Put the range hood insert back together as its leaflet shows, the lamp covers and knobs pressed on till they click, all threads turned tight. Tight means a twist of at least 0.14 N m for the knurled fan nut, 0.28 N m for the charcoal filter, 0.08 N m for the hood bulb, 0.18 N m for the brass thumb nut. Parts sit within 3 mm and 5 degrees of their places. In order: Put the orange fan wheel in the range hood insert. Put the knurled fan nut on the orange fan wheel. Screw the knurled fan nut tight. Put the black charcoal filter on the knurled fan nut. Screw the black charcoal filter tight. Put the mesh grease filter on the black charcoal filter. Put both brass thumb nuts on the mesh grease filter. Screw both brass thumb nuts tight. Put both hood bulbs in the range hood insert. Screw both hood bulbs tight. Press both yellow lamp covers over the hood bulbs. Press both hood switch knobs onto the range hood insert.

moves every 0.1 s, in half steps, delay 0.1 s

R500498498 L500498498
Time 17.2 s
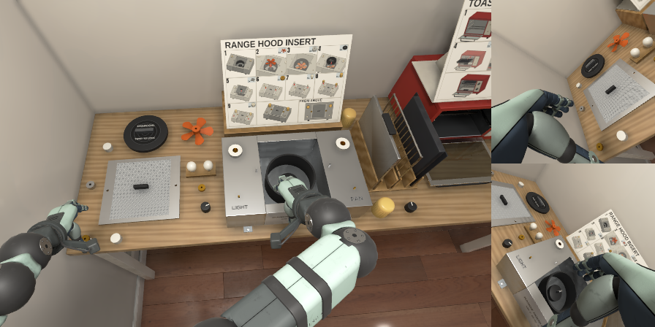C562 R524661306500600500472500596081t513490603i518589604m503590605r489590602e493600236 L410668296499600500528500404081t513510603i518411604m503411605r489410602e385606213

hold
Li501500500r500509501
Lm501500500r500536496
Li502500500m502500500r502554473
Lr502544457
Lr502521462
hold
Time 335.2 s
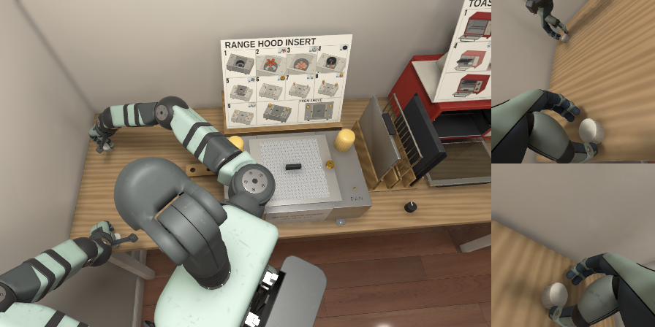C562 R370742396500600500409500542040t512513604i520566606m505566605r492534555e455661371 L397739310500600500557500418040t513487605i520435605m505434606r492466556e399634251

R504518497502500500500t500505500i500494500m500495500e493524495 L502520498500500500500t500495500i500505500m500505500
Rt500504500i500494500m500495500 Lt500496500i500505500m500505500
Rt500504500i500494500m500495500 Lt500496500i500505500m500505500
Rt500504500i500494500m500495500 Lt500495500i500505500m500505500
Rt500499500i500499500m500495500 Lt500500499i500500499m500505500
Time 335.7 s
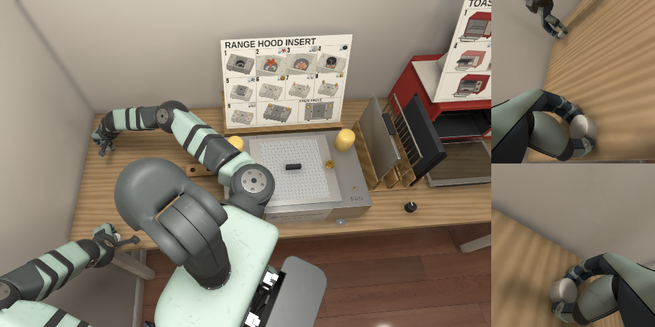C562 R370744396500600500409500542028t512518605i520558606m505558605r492534555e455663371 L397742310500600500557500418028t513482605i520441606m505442606r492466556e398636252

Rm500495500 L502498498t500498500i500501500m500501500
Rt501503500i500496499m500499500 Lt500492498i500504499m500503498r500500499
Rt501511499i500493499m500499499r500500499 Lt501485497i499507499m500504498r500500497
Rt501516497i499491498m500497498r500500497 L502498498t501487497i499506499
Rt501518495i499491497m500494497
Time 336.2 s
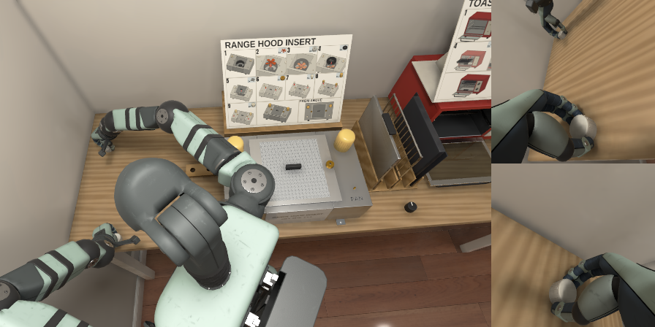C562 R370744396500600500409500542026t512518605i520557606m505556605r492534554e455663371 L397742309500600500557500418026t513480604i520441605m505443605r492466553e398636252

Ri498490497 Lr500500498
Rt502517496i498489497m500492497r500500498 Li499507498m500505498r500500498
R504494497r500500498 L502496498r500500498
R507476495500496500500r500500498 L501478496500502500500t501488497r500500498
R514454488500490500500 L500458490500508500500r500500498
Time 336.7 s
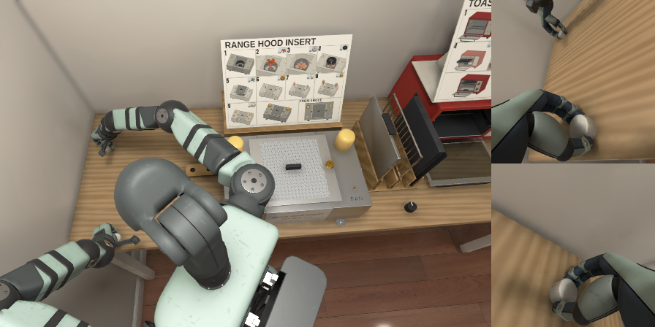C562 R370743396500600500409500541025t512518605i520556606m505555605r492534551e455662371 L397740309500600500557500418025t513480604i520442605m505443605r492466551e399635251

R534434470500480500500m500493498r500500498 L499436470500518500500t501487497r500499498
R557424453500470500500 L500424447500528500500r500499498
R574422440500460500500 L499416427500536500500t501486497i499507499m500506499
R583424432500454500500r500501498 L497416415500542498500t502485496i499508498m500506498r500499499
R586428428500448500500 L496420410502548498500r500499499
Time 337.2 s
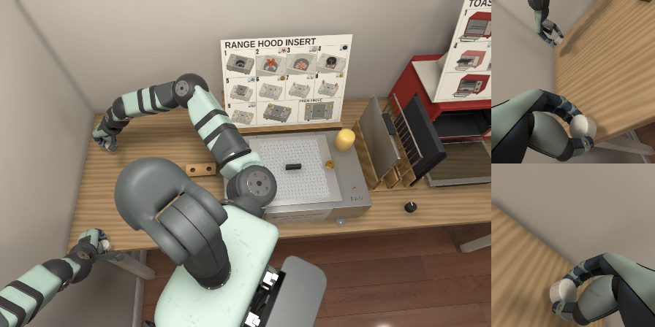C562 R385724385500600501401500514025t512518605i520557606m506555605r492534548e474643381 L397721295500600499534500406025t513480604i520441605m505443605r492465548e401621224

R586432428498446500500e589462525 L496424408502550498500e533488347
R586436430498444500500e586472519 L495426406500550500500t501485496r500499499e545496363
R588436430500442500500r500501499e581476512 L496428408498546500500e552500382
R590436429500442498500e576478506 L497434415500540500500e551502409
R590436429500444498500 L497444428500530498500e544502432
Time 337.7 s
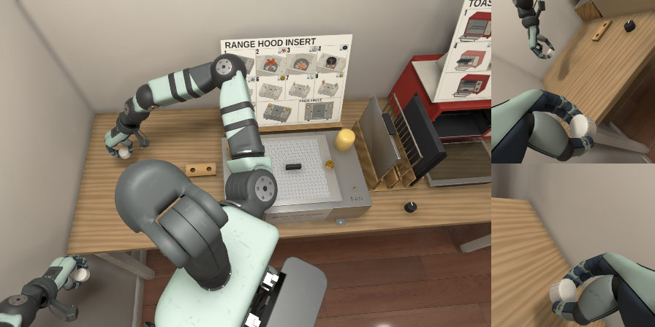C562 R408707367499600501406499465025t512518605i520557606m506555605r492536547e497635385 L395702272500600501492501400025t513480604i520442605m505444605r491464547e413619190

R590438429500448498500 L497456444498522498500e534502456
R588438431500450500500 L497470458496514499500
R581442439500456500500 L499484478
R573450446500464498500 L499494492
R558460457500474498500 L500498498500500500500
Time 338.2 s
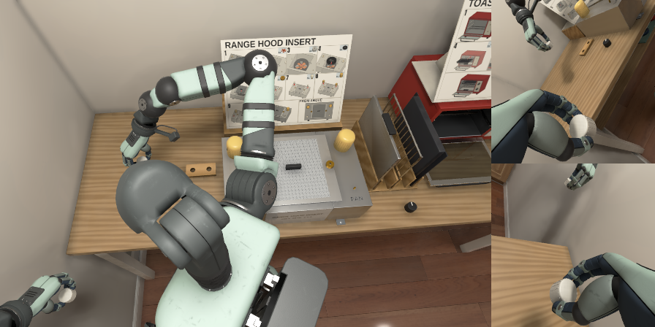C562 R429692350499600501428500430025t512518605i520556606m506555605r492536546e514633384 L395695263500600500480500402025t513480604i520442605m505444605r491464547e419620182

R543470467500482498500
R523484480
R509494493
hold
hold
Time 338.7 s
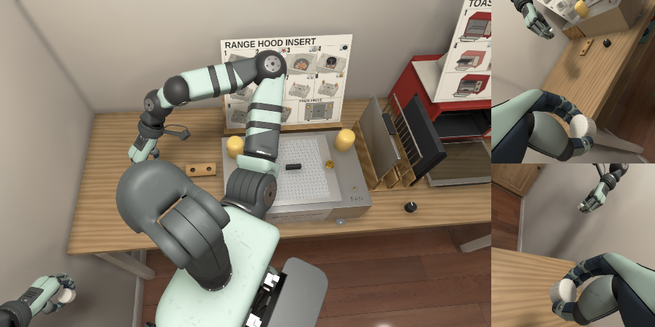C562 R435688346500600501434500425025t512518605i520556606m506555605r492536546e517632383 L395695263501600500480500402025t513480604i520442605m505444605r491464547e419620182

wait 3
R502500500
L502500500
hold
hold
R504498499
B499499495
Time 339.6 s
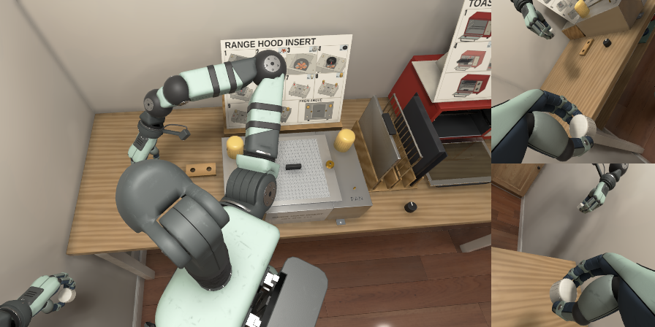C562 R435688346500600501434500425025t512518605i520556606m506555605r492536546e517632384 L395696263501600500480500402025t513480604i520442605m505444605r491464547e418620182

B496497487
L504498499 B492495477
B489493468
B487491458
Rt503517496 B484489450
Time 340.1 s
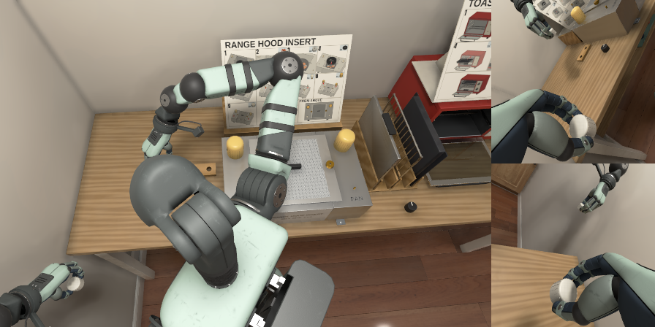C562 R448688352500600501427500432025t512518605i520556606m506555605r492536546e534633382 L400696273501600500471500404025t513480604i520442605m505444605r491464547e417620190

B481488442
B479487436
B477486430
B475484425
Rt501513497i499492498m499496498 B474484421
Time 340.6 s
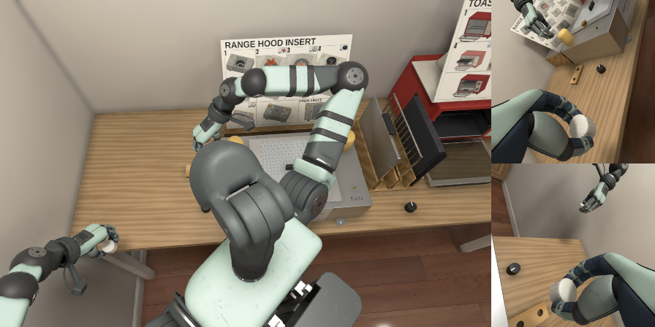C562 R484688362500600501413500451025t513518605i520557606m506555605r492536546e575633371 L419696297501600500449500414025t513480604i520442605m505444605r491464547e415620213

B473483418
B472483416
Rm500496499 B472483417
B472484417
B473484418
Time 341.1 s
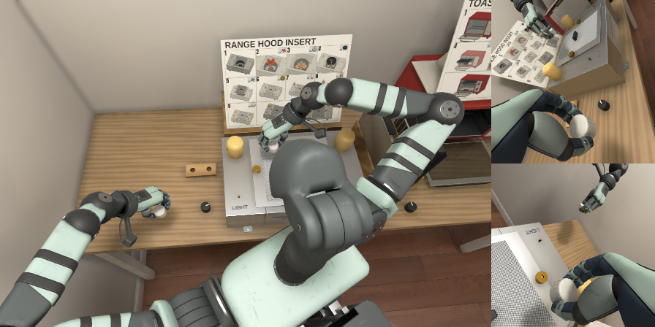C562 R532688362500600501402500479025t513518605i520557606m505555605r492536546e621633343 L451696320500600500425500433025t513480604i520442605m505444605r491464547e421620241

B474484422
B476484425
B477486431
B480487438
B482488444
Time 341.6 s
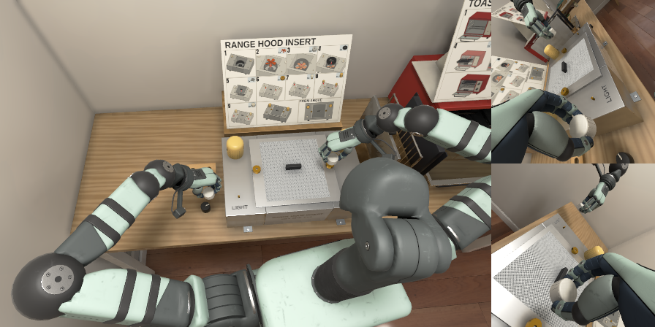C562 R572688351500600501400500506025t513518605i520557606m505555605r492536546e652633309 L482695331500600499411500455025t513480604i520442605m505444605r491464547e433620262

B484490451
B487492460
B490494470
B494495479
Rt500513497i499491498 B497497489
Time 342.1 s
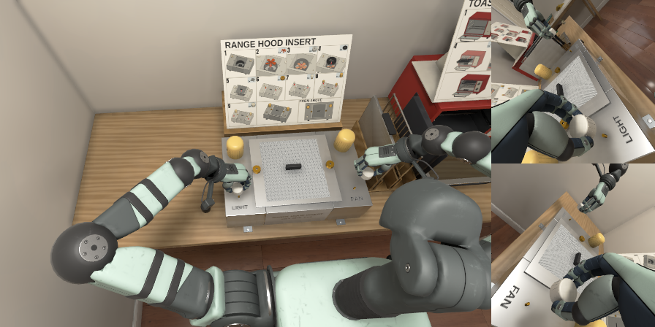C562 R591688340500600501402500519025t513518605i520557606m505555605r492536546e664633288 L499695333500600500405500468025t513480604i520442605m505444605r491464547e441620272

hold
hold
hold
hold
hold
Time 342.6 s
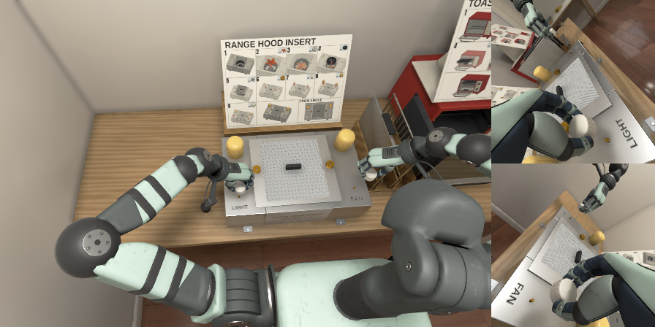C562 R591688340501600501402500520025t512518605i521557606m505555605r492536546e665633287 L499696334500600500405500468025t513480604i520442605m505444605r491464547e441620273

hold
hold
hold
hold
hold
R494514503 L498514498
